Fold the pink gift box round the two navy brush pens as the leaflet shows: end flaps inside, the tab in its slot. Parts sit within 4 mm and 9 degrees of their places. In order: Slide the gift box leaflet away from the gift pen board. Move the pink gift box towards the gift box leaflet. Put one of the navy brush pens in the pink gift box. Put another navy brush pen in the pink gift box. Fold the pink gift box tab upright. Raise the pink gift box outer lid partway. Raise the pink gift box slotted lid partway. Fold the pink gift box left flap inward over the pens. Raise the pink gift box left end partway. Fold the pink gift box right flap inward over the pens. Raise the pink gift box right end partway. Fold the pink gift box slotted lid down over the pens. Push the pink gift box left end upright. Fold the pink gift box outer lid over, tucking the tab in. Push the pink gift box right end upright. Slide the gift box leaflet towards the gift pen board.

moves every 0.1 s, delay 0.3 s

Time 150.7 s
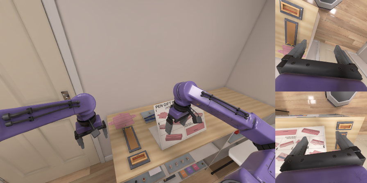C530 R551607340500600500414500450094e618581298 L451614326500600500414500450094e434528249 E470530

hold
B500500498
B500500493
B500500486
B500500478
R501500500 B500500471
B500500465
L501500500 B500500459
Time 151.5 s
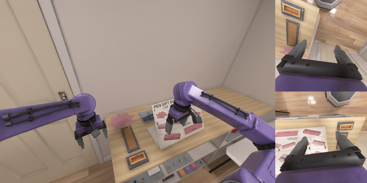C530 R551607340500600500414500450094e617581299 L451614326500600500414500450094e434528249 E470530

R501500499 B500500452
L501500500 B500500446
B500500440
B500500435
B500500431
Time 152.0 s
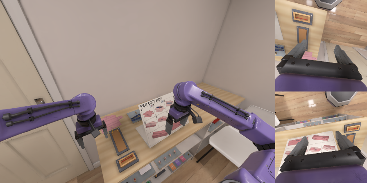C530 R551607339500600500414500450094e616581300 L451614326500600500414500450094e434528248 E470530

B500500427
B500500423
L501499500 B500500419
R501500500 B500500417
B500500415
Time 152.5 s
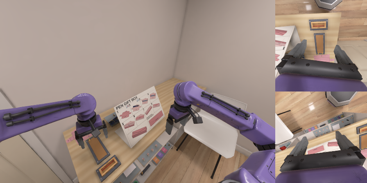C530 R551607339500600500414500450094e616581301 L451614326500600500414500450094e434528247 E470530

B500500413
R500499499 B500500412
B500500412
B500500412
B500500412
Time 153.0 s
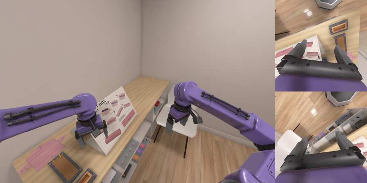C530 R551607339500600500414500450094e615581301 L451614326500600500414500450094e434529247 E470530

B500500414
B500500416
B500500419
B500500422
B500500426
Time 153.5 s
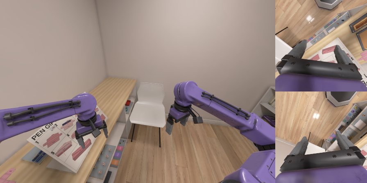C530 R551607339500600500414500450094e615581301 L451613326500600500414500450094e434529247 E470530

B500500430
B500500434
B500500439
L499500499 B500500445
R499500500 B500500451
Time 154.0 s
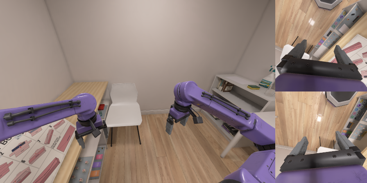C530 R551607339500600500414500450094e616581300 L451613326500600500414500450094e434529248 E470530

B500500457
L499500500 B500500464
L499500500 B500500471
R499500500 B500500478
B500500484
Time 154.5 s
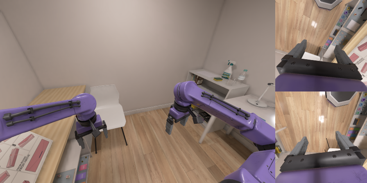C530 R551607339500600500414500450094e617581299 L451614326500600500414500450094e434528248 E470530

R498500500 L498500499 B500500492
B503500497
B512500500
B524500501
B537500501
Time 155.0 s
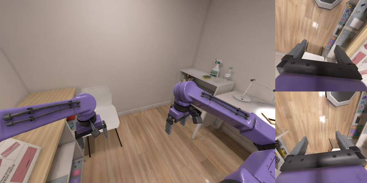C530 R551607340500600500414500450094e617581298 L451614326500600500414500450094e434528249 E470530

B548500500
B557500500
B563500500
B566500500
B566500500
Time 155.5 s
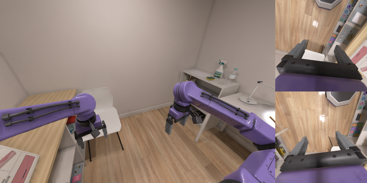C530 R550607340500600500414500450094e619581296 L451613326500600500414500450094e436528247 E470530

B563500500
B558500500
L501499499 B550500500
B539500500
B526500500
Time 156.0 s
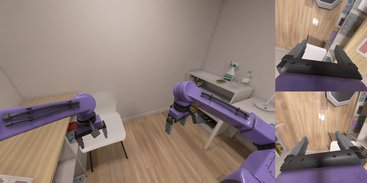C530 R551607339500600500414500450094e619581295 L451614326500600500414500450094e436528246 E470530

R502498497 B513500500
B504500503
B500500511
B499500521
R498500501 L498501500 B499500532
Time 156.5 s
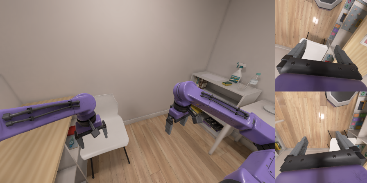C530 R551607339500600500414500450094e618581297 L451614326500600500414500450094e435528249 E470530

B500500542
R498500500 B500500551
L499499499 B500500559
R499500499 B500500566
L499499499 B500500572
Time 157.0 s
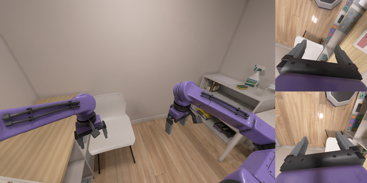C530 R550607340500600500414500450094e619581296 L451614326500600500414500450094e435528250 E470530

R498500500 B500500577
B500500580
R499499500 L499500499 B500500583
B500500584
B500500584
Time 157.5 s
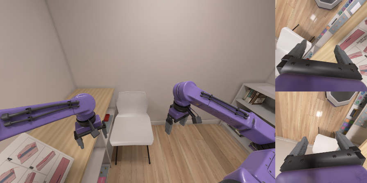C530 R550607340500600500414500450094e620581295 L451613326500600500414500450094e435528251 E470530

B500500581
B500500578
B500500574
B500500569
B500500563
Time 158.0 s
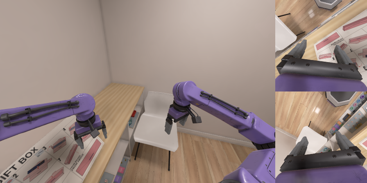C530 R550607340500600500414500450094e620581295 L450614326500600500414500450094e435528251 E470530

L501500500 B500500555
B500500546
R501500499 B500500536
B500500527
R502500499 B500500516
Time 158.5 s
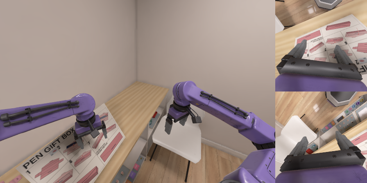C530 R550607340500600500414500450094e619581297 L451614326500600500414500450094e435528250 E470530

L502500501 B500500507
hold
hold
hold
hold
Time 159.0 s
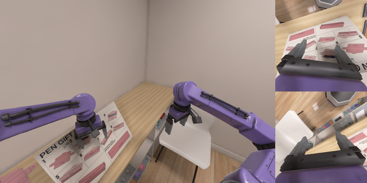C530 R550607340500600500414500450094e618581298 L451614326500600500414500450094e434528249 E470530

hold
E510506
E535520
E569540
E600557
E616567
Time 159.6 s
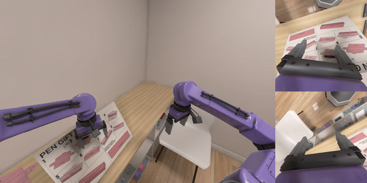C530 R551607339500600500413500450094e618581297 L452614326500600500413500450094e435528250 E470530

E613564
E589551
E554531
hold
hold
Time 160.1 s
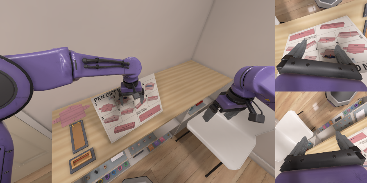C546 R596602307500600500400500495094e636575240 L501608341500600500400500495094e451523280 E497546

hold
hold
hold
hold
L490502496500500499460
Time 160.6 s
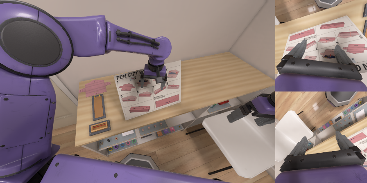C552 R608600290500600500401500514094e636573216 L522606340500600500401500514094e461521290 E508552

L479504492501502498460
L465506488505505494460
L455507485509509488489
L445509482513515481500
L439509478516520475500
L437510476517523471500e378510474
L441509474517524469500e370533472
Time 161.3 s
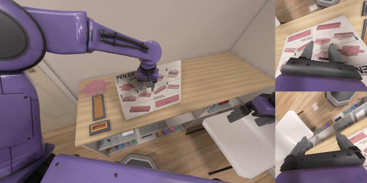C552 R608600290500600500401500514094e635573216 L512608337506600504402505518050e451516287 E508552

L456508477513520474500e393543476
L473506483509514482500
L484504490505508489500
L489503494503505492500
L489503495503505493500
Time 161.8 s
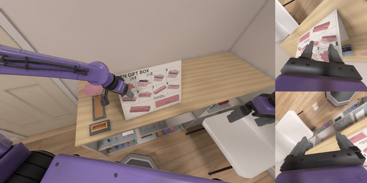C552 R608599290500600500401500514094e636573216 L488611329547586519420533550050e405520276 E508552

L487503495503505493500
L486503494503505493500e465542488
L487503494502505493500e460559487
L489502492502506493500e456588485
L489502494503506493500e461618482
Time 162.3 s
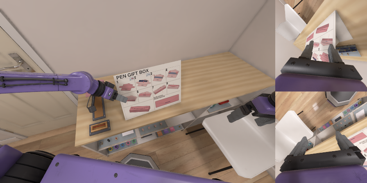C552 R608600290500600500401500514094e635573216 L482613325560578519431540560050e388533270 E508552

L487504496503506492500e475640476
L484508498504505492500e495636471
L482511498503505491500e507607465
L481512496503506491500e511572463
L480512496503506490500e512548464
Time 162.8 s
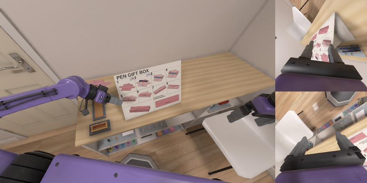C552 R608600290500600500401500514094e636573216 L477614323570570516441544568050e372571264 E508552

L480512495504507490500e513537467
L485516499504508489500e511527476
L495526508504510486500e508518493
L505533515504510486500e508514508
L510534518503507490500e508513515
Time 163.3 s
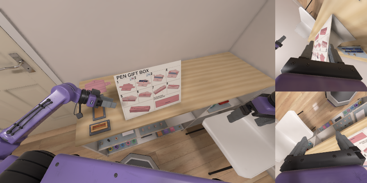C552 R608600290500600500401500514094e636573216 L470618321580558513454548575050e376605249 E508552

L509526515
L506515508501501498500
hold
L501502501
hold
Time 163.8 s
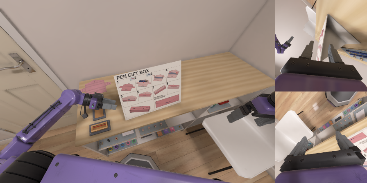C552 R608600290500600500401500514094e636573216 L471630326590544505471550581050e379612250 E508552

hold
hold
L500499499
L500497496500502499500e496493502
L501495493500504498500e491484504
